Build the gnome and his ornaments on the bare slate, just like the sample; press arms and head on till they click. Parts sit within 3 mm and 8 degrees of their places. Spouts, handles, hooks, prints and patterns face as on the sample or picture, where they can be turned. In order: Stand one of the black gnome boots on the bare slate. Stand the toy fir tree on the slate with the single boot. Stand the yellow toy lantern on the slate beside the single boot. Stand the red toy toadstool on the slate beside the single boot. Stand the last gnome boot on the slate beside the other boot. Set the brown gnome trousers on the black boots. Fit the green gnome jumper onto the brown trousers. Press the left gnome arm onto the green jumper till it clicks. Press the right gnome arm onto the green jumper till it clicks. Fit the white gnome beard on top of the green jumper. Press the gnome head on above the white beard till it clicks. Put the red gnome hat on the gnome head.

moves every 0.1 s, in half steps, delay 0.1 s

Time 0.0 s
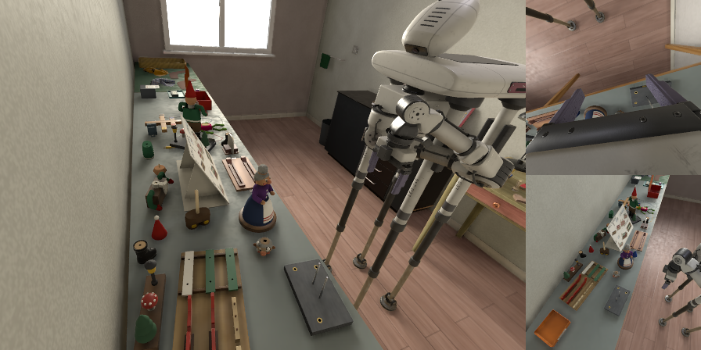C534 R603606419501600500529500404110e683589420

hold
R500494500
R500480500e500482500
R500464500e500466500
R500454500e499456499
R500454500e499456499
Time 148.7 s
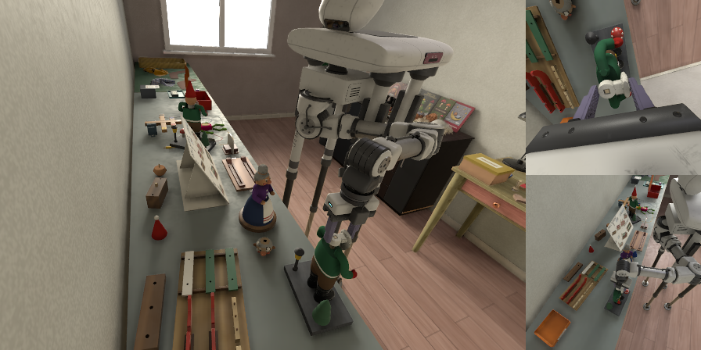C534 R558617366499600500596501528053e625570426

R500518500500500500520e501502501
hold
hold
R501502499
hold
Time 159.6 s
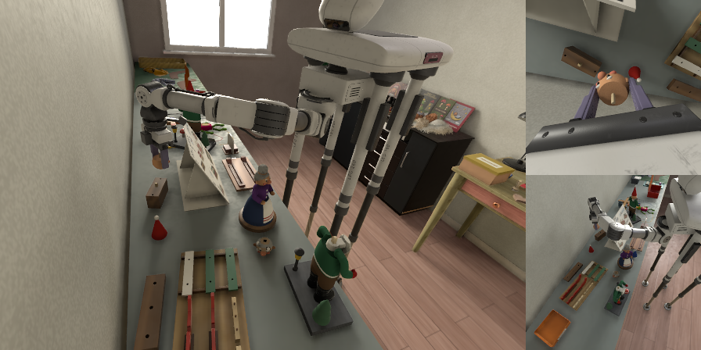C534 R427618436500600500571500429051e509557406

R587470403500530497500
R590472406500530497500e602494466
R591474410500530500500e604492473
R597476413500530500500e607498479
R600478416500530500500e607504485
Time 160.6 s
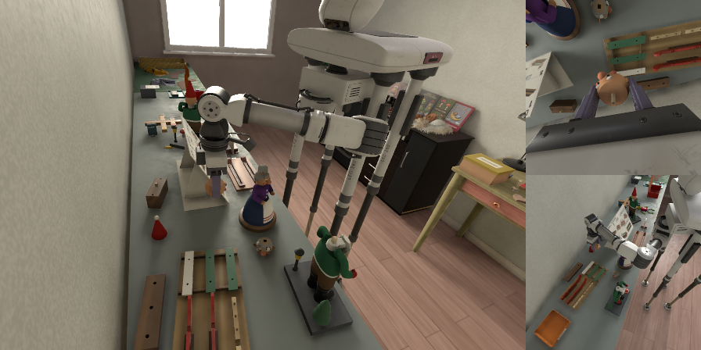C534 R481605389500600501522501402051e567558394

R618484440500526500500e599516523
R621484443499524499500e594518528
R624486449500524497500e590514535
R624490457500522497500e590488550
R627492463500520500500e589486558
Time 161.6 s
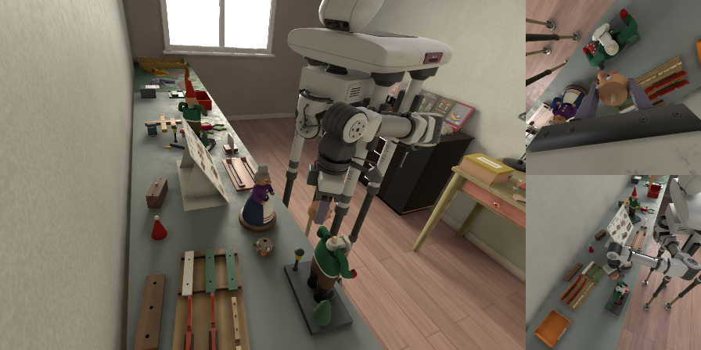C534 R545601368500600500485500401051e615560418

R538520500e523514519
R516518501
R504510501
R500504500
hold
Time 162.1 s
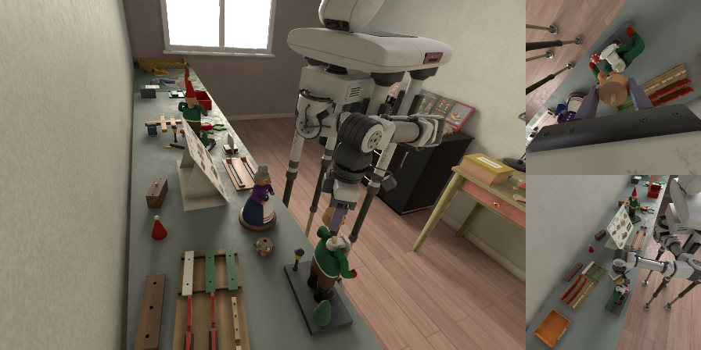C534 R552605369501600501484501401051e621562423

R500500500
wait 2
R504502493
R511508485499500501500
R515518481
R516524480497498500500
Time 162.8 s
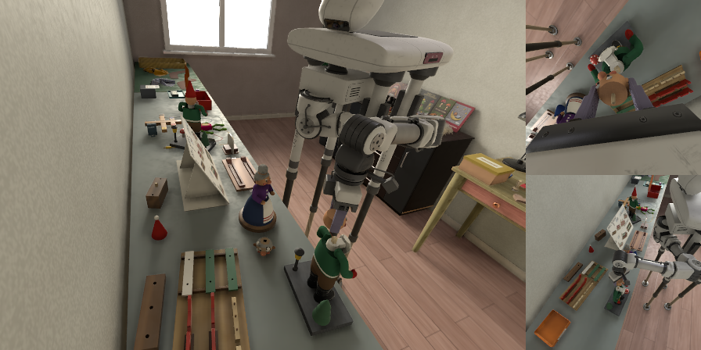C534 R553605368501600501484501401051e621563423

R511526485
R504522496500500500500
R500516500e501502501
R500512500
R500508500
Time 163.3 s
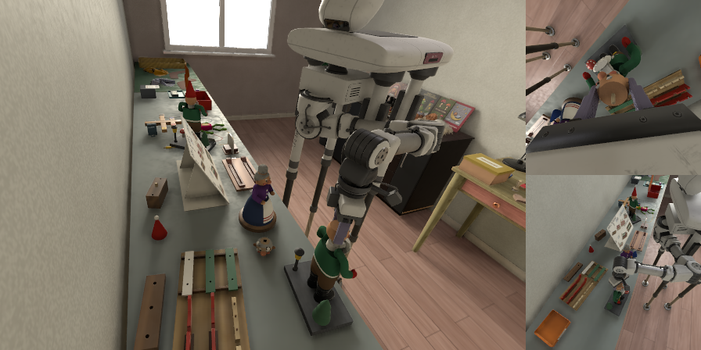C534 R556612364500600500484500401051e622567423

hold
hold
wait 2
R500504500
R500508500
R500510500
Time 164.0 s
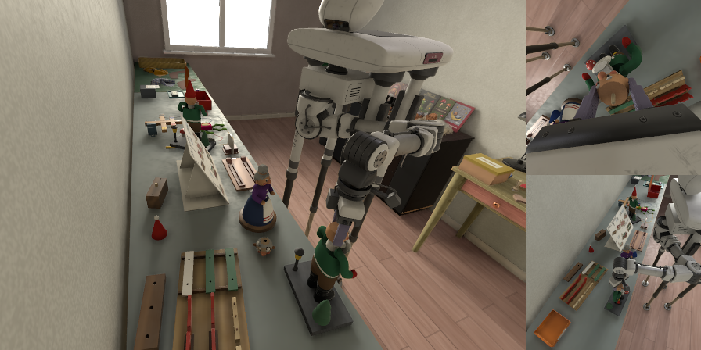C534 R556613364500600500484500401051e623567423

R500510500
R500510500
R500510500
R500510500
R500510500
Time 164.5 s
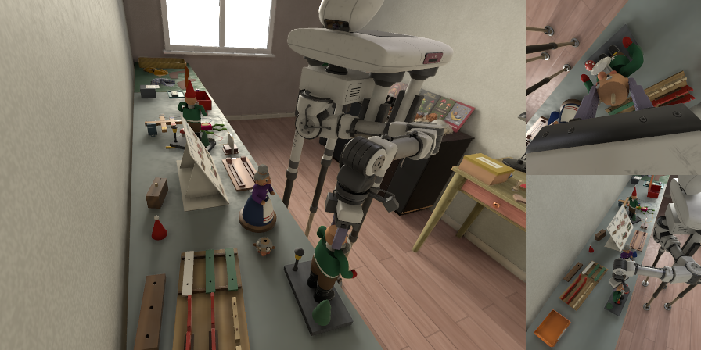C534 R555615364500600500484500401051e623569423

R500514500
R500518500
R499502499
R500502500
hold
hold
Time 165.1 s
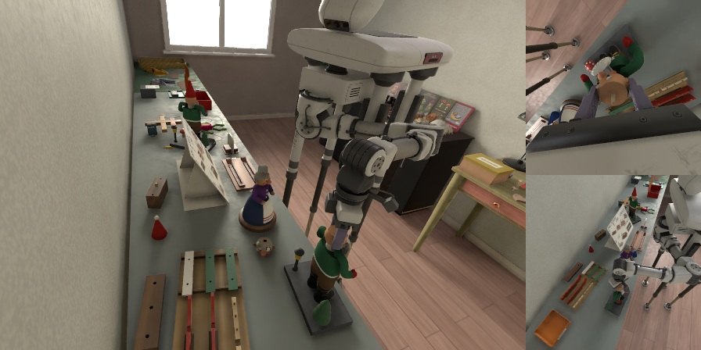C534 R555616365500600500484500401051e623569423

hold
hold
R501502499500500500520
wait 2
R500500500
hold
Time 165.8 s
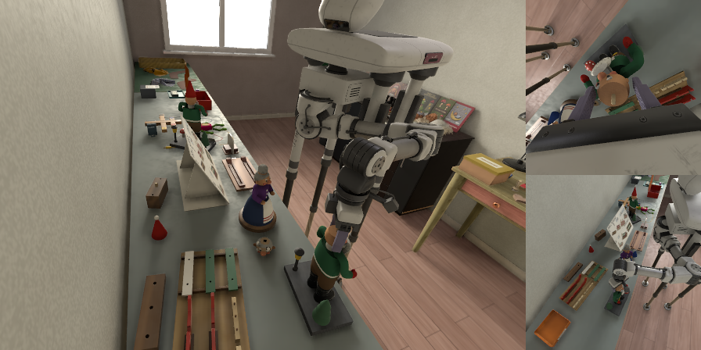C534 R556616364500600500484500401066e623569423

R500490500
R500478500
R500456500
R499436501e493468502
R490436505e489462500
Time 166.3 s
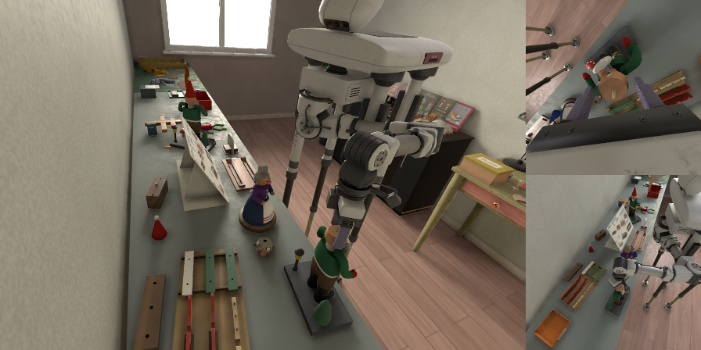C534 R556611364500600500484500401071e622567423

R478448509
R450468519
R422488528500500500495e466482472
R397508538e456484462
R384522543500498500485e444488454
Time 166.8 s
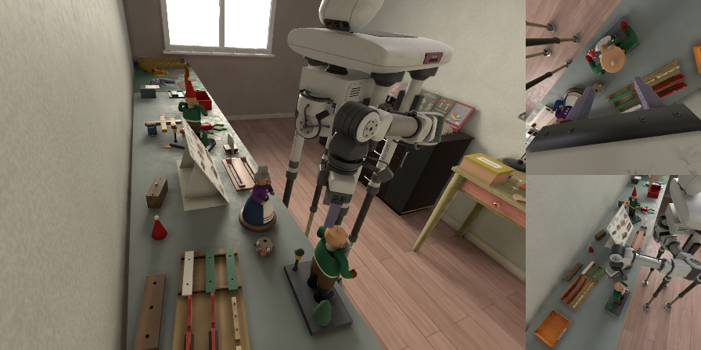C534 R548599367500600500484500401071e617559420

R380530544e437494450
R379534546500498500474e427494449
R379534546e420498448
R380536544501498501489e415498451
R381540543e406500454
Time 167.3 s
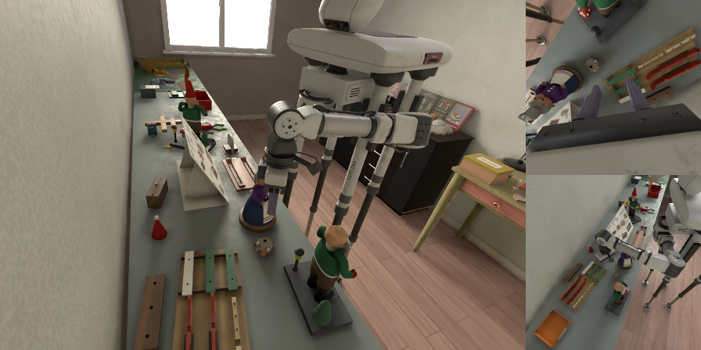C534 R513607380501600499486499401045e598557406

R381540543500498500495e399502459
R381540546e392508463
R381542546e390514469
R383544544500498503500e390514477
R383544544
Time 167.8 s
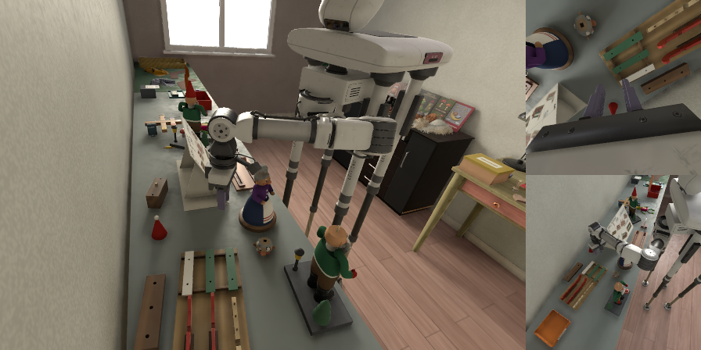C534 R484617391502600500487500401031e570558395

R384546545500498500500
R384548545e380528500
R387550542e382526510
R388552541e386532517
R397554538500498503500e395536522
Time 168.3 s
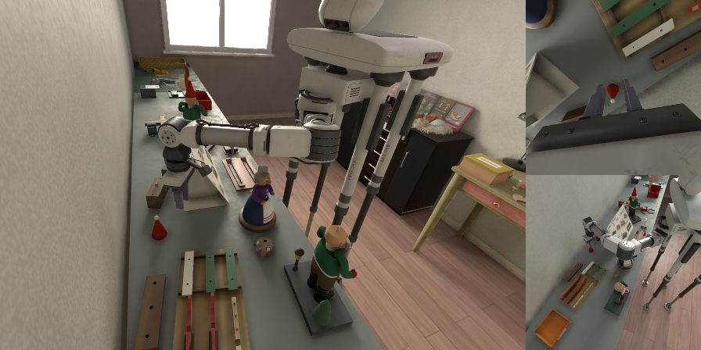C534 R452629402502600500489500401031e537565393

R409556533
R430554525
R452550516500500500500
R473538508
R489526503
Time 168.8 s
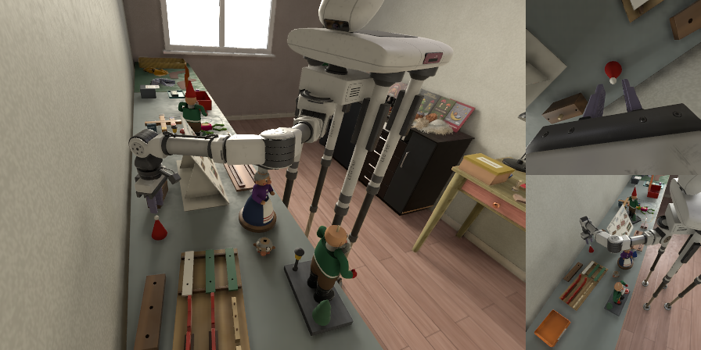C534 R427645411501600500490500401031e514575399

R497516500
hold
hold
R500500500
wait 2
R501508501
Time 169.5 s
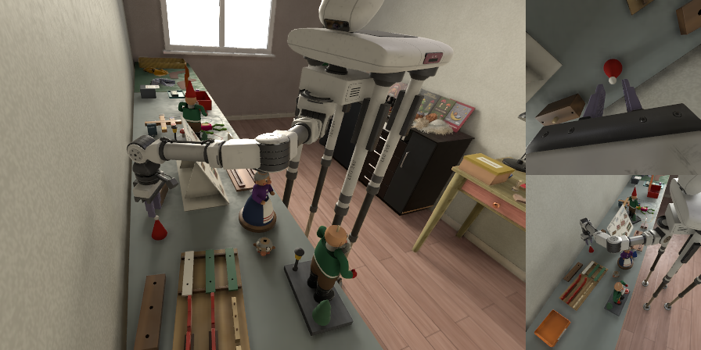C534 R425649412501600500490500401031e513578399

R501520501e500502500
R501532501
R500536500
R500532500
R500520500
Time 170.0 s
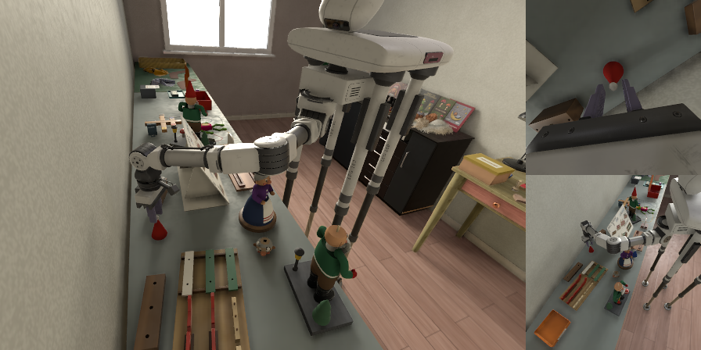C534 R425656412501600500490500401031e512580399

hold
hold
R500500500500498500477
hold
hold
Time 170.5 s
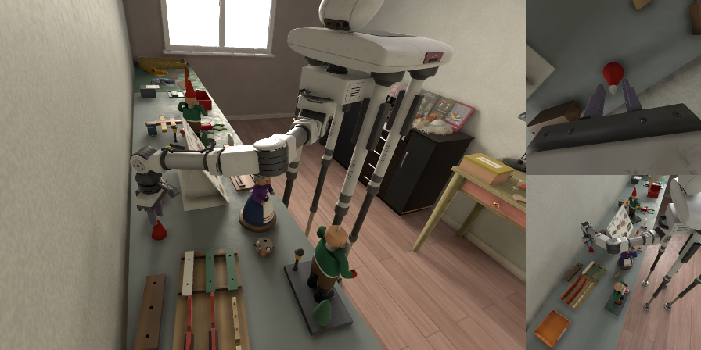C534 R425658412501600500491500400031e512582399

hold
hold
hold
hold
hold
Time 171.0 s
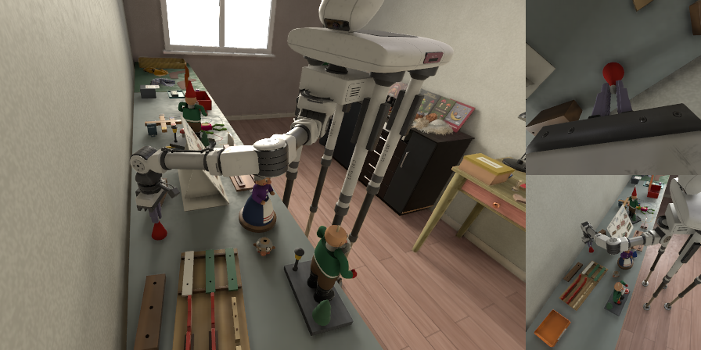C534 R425658412501600500491500400011e512582399

hold
R501488499
R504472498
R515448495e517466494
R529428489e532452489
R554412480e560450479
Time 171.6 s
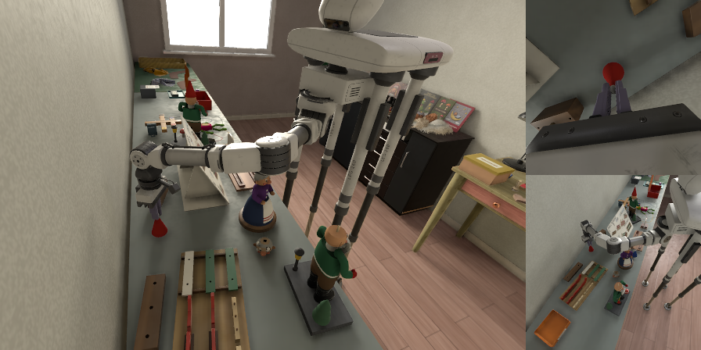C534 R427652411501600500491500400010e514578399

R575408472e583446476
R589412465500500500500e594446478
R596418464e601454482
R603424462e606456489
R605428461e607458496
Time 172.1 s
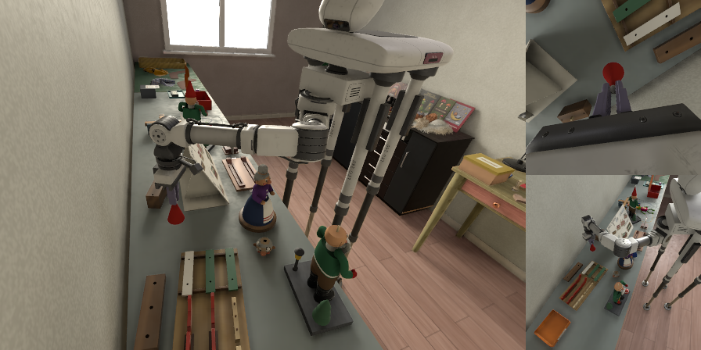C534 R445631405500600500491500400010e536564393

R606430459e609464503
R607432461e608470510
R609434459e607472517
R609434459e604476523
R610436460e600482527
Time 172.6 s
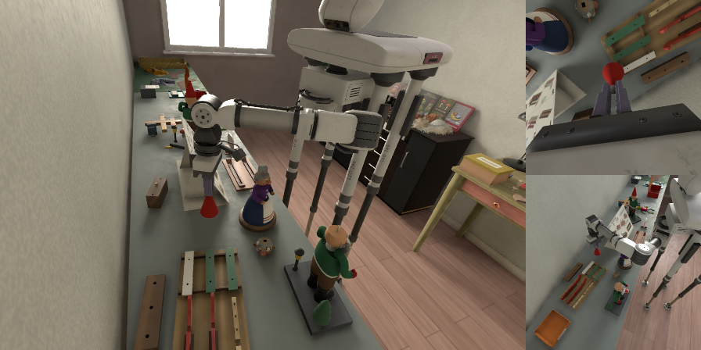C534 R476610394501600500491500400010e566554395

R612438459e596486532
R613438458e592488536
R613440458e584492539
R613442458e577494541
R613442458e570496543
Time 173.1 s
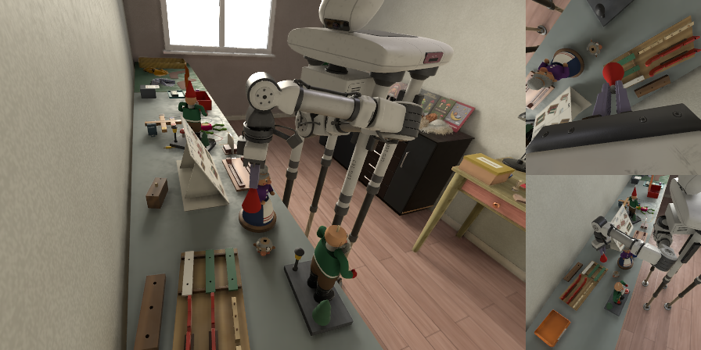C534 R503594385501600500491500400010e592551405

R613446458e562498542
R612450459e555498540
R606458462
R594470467
R575488472
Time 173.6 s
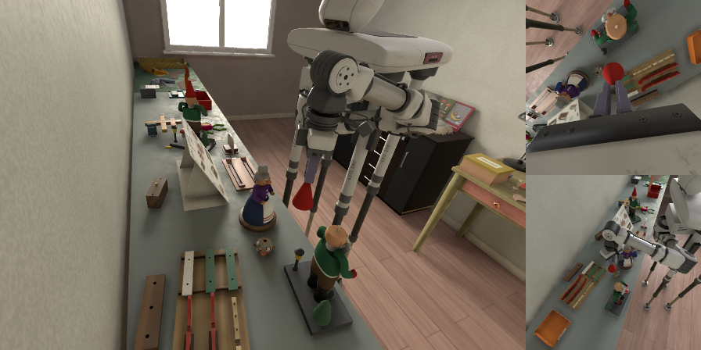C534 R536579373501600500490500400010e609551416

R557506479500500497500e525508517
R533514487
R513516495
R501512499
hold
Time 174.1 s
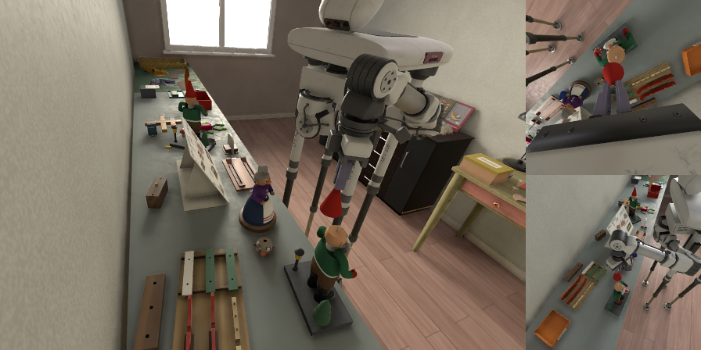C534 R549579368502600500490500400010e614553420

R500502500
hold
hold
hold
R504502496e502492507
R511504491e505486513
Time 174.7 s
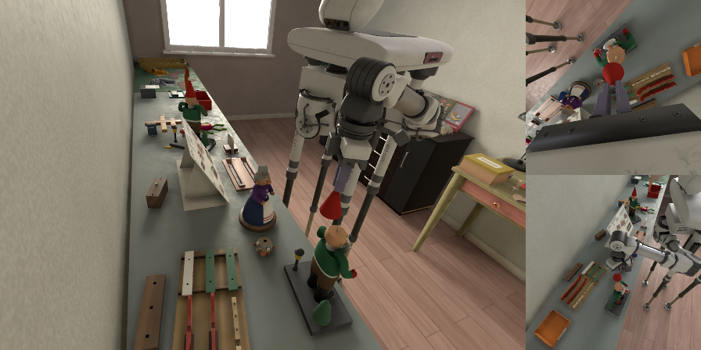C534 R549580368502600500490500400010e614554420

R522508488e508484518
R529512483e510494515
R525518485e512506508
R517522488
R508522494
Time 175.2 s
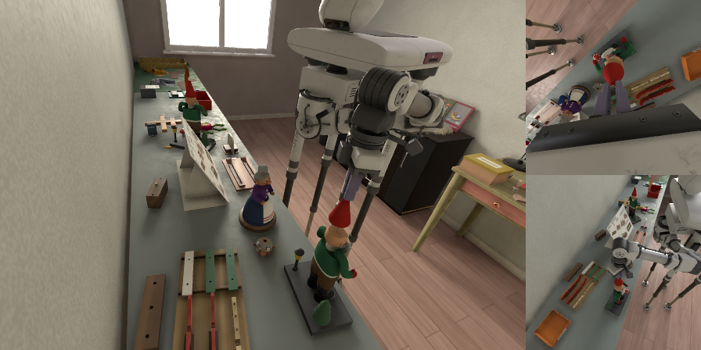C534 R555583365502600500490501400010e616552423

R501518499
R500514500
R500510500
hold
hold
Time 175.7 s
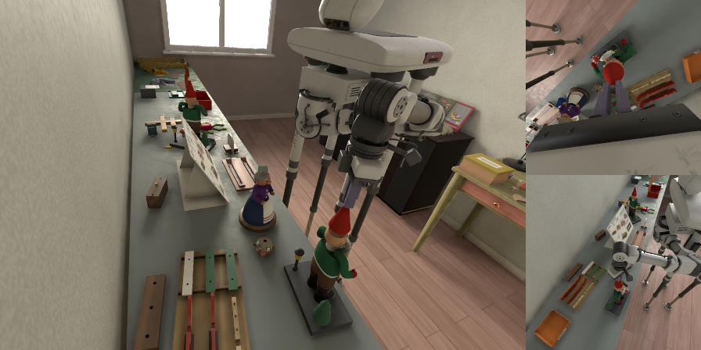C534 R556587364502600500490500400010e618555423

hold
R500508500
R500516500
R500518500
R500514500499500501521
R500508500
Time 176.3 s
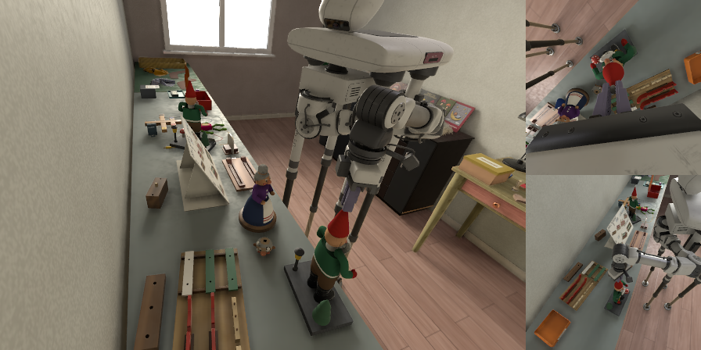C534 R556591364502600500490500400010e618556423

R500502500500500500500
hold
hold
hold
hold
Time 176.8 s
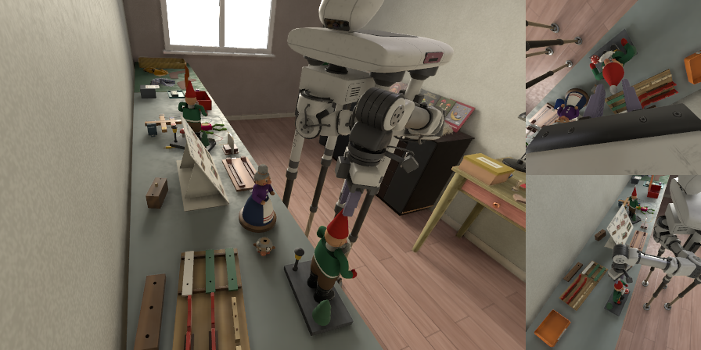C534 R556591364501600500490500400031e619557423

hold
R500490500e497490503
R500478500e494482503
R503460500e492478503
R507450498500500500509e490478502
R522458491e496484504
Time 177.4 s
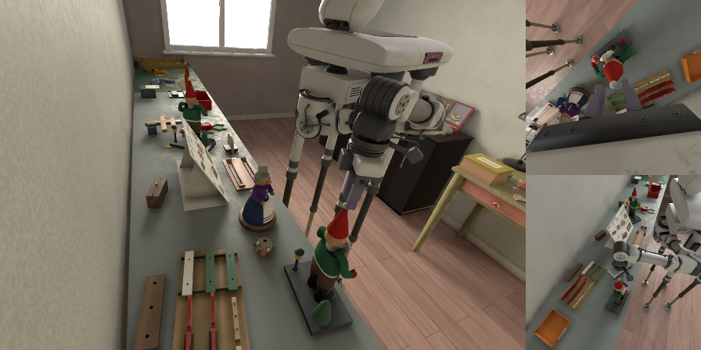C534 R556586364501600500490500400031e618554424

R540472480500500500524e503492508
R563486471e510504510
R578494466500500500521e513506512
R581496466
R575496469500500500508
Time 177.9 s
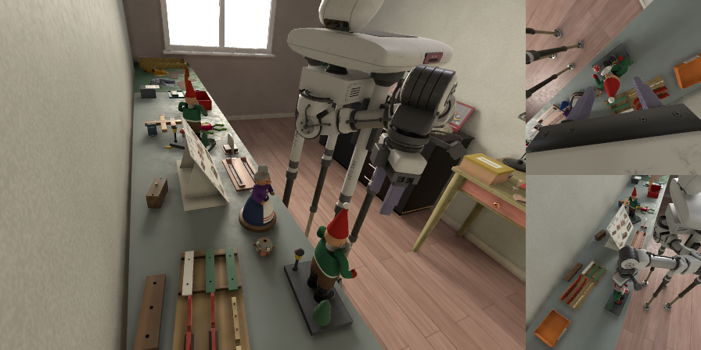C534 R571579357501600500491500400069e619553426

R563496471
R549498477499500499503
R532498486e500494503
R518500492
R508500497
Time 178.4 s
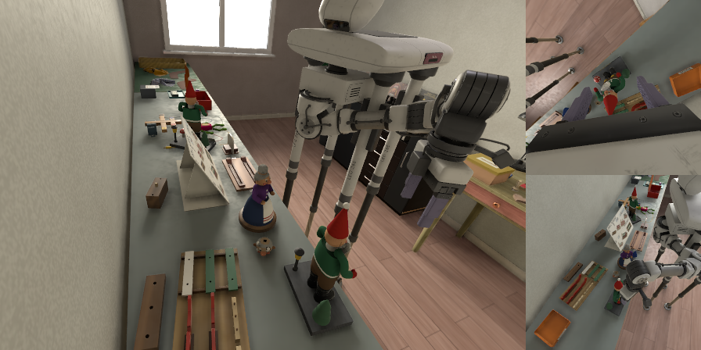C534 R585578351501600500490500400080e620554427

hold
hold
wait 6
R501500499
hold
R500500500
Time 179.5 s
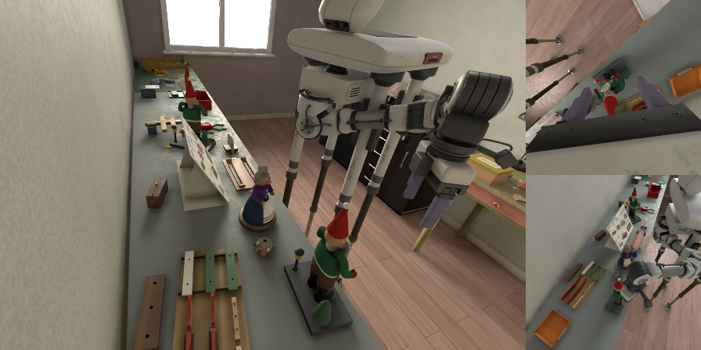C534 R585578351501600499490499400080e620554427

hold
hold
hold
hold
hold
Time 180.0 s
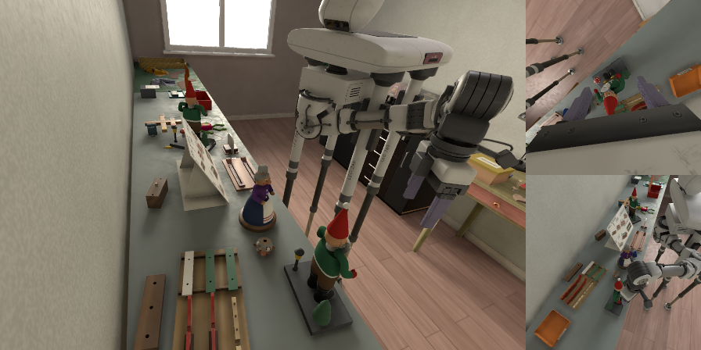C534 R585578351501600499490500400080e620554427

done
